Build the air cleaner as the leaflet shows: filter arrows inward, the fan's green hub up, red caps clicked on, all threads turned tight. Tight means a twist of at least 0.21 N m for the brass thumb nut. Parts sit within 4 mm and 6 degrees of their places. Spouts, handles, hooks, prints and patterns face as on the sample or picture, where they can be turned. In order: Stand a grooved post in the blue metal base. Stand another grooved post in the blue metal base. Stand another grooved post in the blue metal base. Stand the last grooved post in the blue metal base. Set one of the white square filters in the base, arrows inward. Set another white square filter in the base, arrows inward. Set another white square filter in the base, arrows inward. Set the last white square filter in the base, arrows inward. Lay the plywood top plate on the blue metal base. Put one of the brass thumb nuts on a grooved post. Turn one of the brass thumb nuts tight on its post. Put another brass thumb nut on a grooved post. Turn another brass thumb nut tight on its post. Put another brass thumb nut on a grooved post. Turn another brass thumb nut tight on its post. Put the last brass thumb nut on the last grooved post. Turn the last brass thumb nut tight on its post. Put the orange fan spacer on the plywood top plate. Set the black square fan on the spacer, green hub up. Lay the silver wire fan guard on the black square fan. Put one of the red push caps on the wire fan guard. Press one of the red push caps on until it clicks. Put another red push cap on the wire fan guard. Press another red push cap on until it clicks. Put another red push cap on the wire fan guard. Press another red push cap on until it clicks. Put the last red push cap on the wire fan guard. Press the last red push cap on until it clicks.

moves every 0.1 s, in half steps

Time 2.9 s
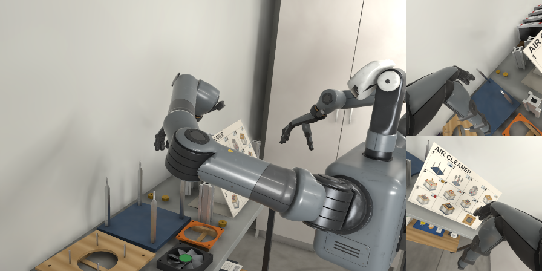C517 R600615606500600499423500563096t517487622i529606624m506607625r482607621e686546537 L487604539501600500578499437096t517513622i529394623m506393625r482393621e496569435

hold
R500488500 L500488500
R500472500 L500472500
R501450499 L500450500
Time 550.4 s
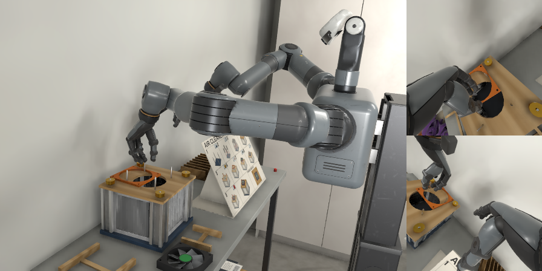C517 R498596585500600500403500524096t517484620i529608623m506611622r482611619e590534640 L462614543527595486584470455025t517472623i525432625m506431624r487460567e507553455

L512526492516502530500
L512526492516502530500
L510532493514502524500e514514465
L506538495511502519500
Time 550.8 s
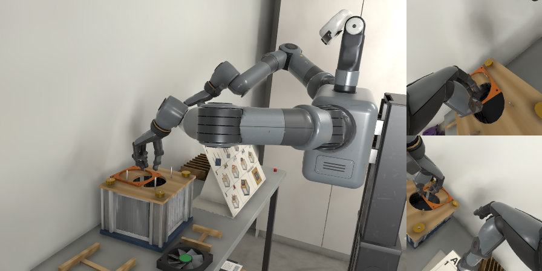C517 R498596585500600500403500524096t517484620i529608623m506611622r482611619e590534640 L464621541506600497587493452026t517474624i525432625m506431624r487460567e511556445

L504542498506502513500
L502542499
L500534500500500500500
L500526500
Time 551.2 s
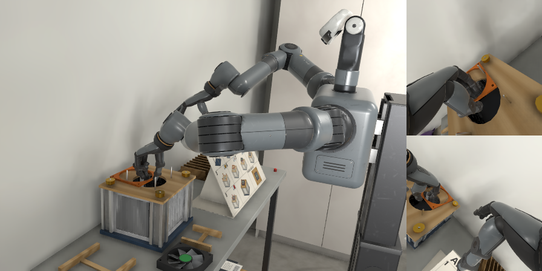C517 R498596585500600500403500524096t517484620i529608622m506611622r482611619e590534640 L464629541500600500587499451026t517474624i525432625m506431624r487460567e511560444

L500514500
hold
hold
hold
L500500500t500495500i499507500m500504501
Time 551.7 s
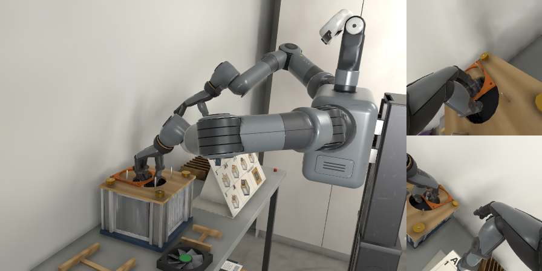C517 R498596585500600500403500524096t517484620i529608622m506611622r482611619e590534640 L464631541501600500587499451026t517474624i525432625m506431624r487460567e511561444

hold
Lt500495500i499507499m500505500
Lt500495500i499507500m500506500
Li499506500m500506500
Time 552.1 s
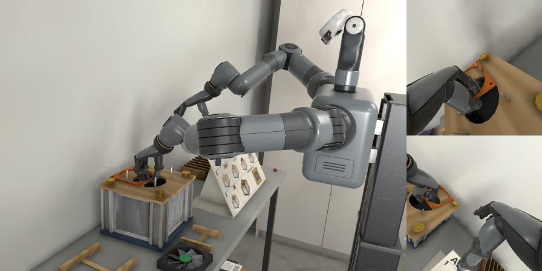C517 R498596585500600500403500524096t517484620i529609622m506611622r482611619e590534640 L464631541501600500587499451012t517467624i525441625m506438625r487460567e511561444

Lt499496500i499506500m500506500
Lt499495500i499507499m500506499
Lt500495500m500506500
Lt500495500m500506500
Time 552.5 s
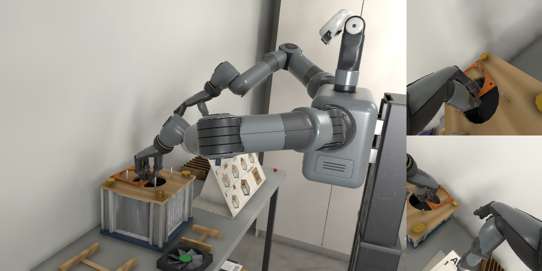C517 R498596585500600500403500524096t517484620i529609622m506611622r482611619e590534640 L464631541501600500587499451002t516464624i524446625m506445625r487460567e511561444

Lt500498500i500502500m500501500
Lt501491497i500506498m500502498r500500499
Lt502483493i499510496m500505496r500500497
Lt503478491i499512495m500509495
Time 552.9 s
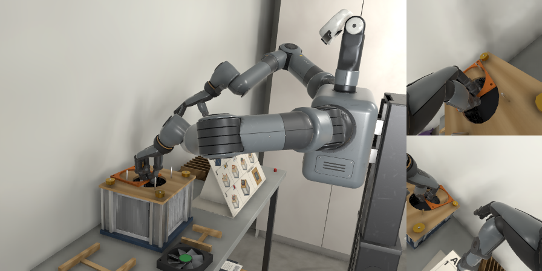C517 R498596585500600500403500524096t517484620i529609622m506611622r482611619e590534640 L464631541501600500587499451000t516462624i524447625m506446624r487460566e511561444

Lr500500497
Lt503479492i499512495r500500497
Lr500500497
Lr500500497
hold
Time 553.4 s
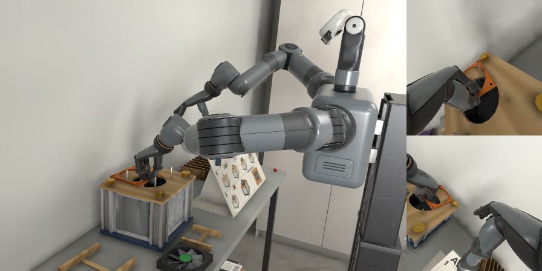C517 R498596585500600500403500524096t517484620i529609622m506611622r482611619e590534640 L464631541501600500587499451000t516462623i524447625m506446624r487460561e511561444

Lr500500497
L500496500
L500488500
L500482500i499513495r500499498
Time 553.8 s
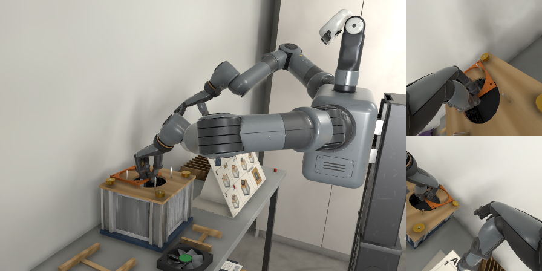C517 R498596585500600500403500524096t517484620i529609622m506611622r482611619e590534640 L464629541501600500587499451000t516462623i524447625m506446624r487460558e511561444

L500478500
L500476500
L502472499r500498499
L502470499
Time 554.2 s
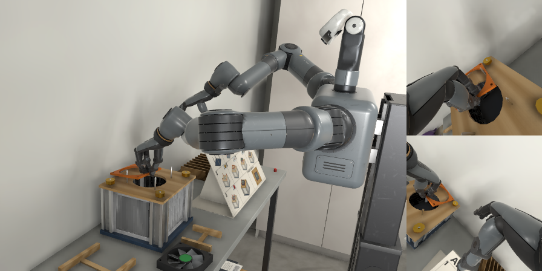C517 R498596585500600500403500524096t517484620i529609622m506611622r482611619e590534640 L464625541501600500587499451000t516462623i524447625m506446624r487458557e512559443

L500470500
L500470500
L500472500
L500480500e502486499
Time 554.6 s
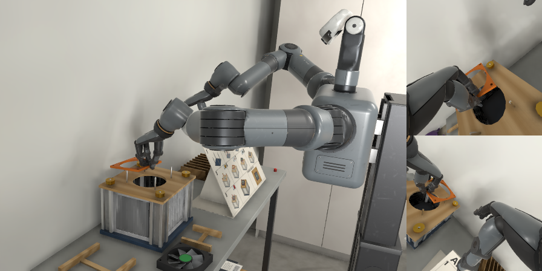C517 R498596585500600500403500524096t517484620i529609622m506611622r482611619e590534640 L464618541501600500587499451000t516462623i524447625m506446624r486457556e512556443

Le501488502
hold
hold
hold
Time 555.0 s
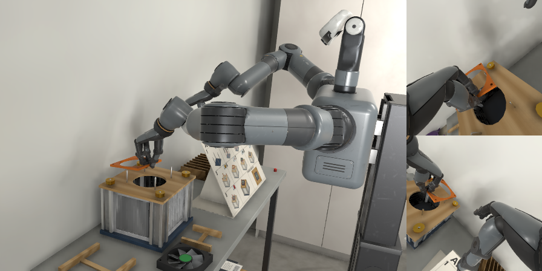C517 R498596585500600500403500524096t517484620i529609622m506611622r482611619e590534640 L464617541501600500587499451000t516462623i524447625m506446624r486457556e512555443

L502498499504494503500
L502498499506490508500
L504496498510488511500
L509496496510486511500
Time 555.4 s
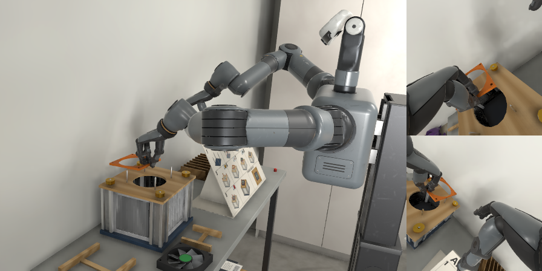C517 R498596585500600500403500524096t517484620i529609622m506611622r482611619e590534640 L464617541495600505590507458000t516462623i524447625m506446624r486457556e513556441

L523500492508490507500
L534502488504494505500
L541504487
L541502487501498502500t505480492i499514494
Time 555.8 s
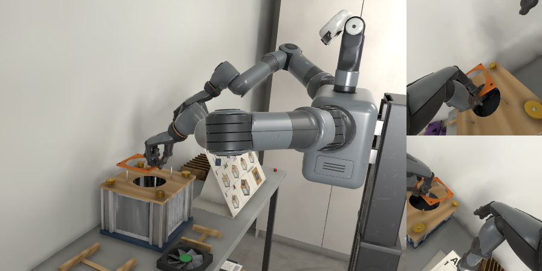C517 R498596585500600500403500524096t517484620i529609622m506611622r482611619e590534640 L471617539491599507592511462000t516462623i524447625m506446624r486457556e515557437

L536502487501498502500
L531502490501498502500
L519502493
hold
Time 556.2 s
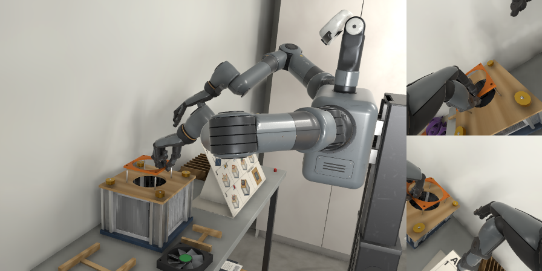C517 R498596585500600500403500524096t517484620i529609622m506611622r482611619e590534640 L477618537490599508592512463000t517462623i524447625m506446624r486457556e517557435

hold
hold
hold
L500508500500502500500
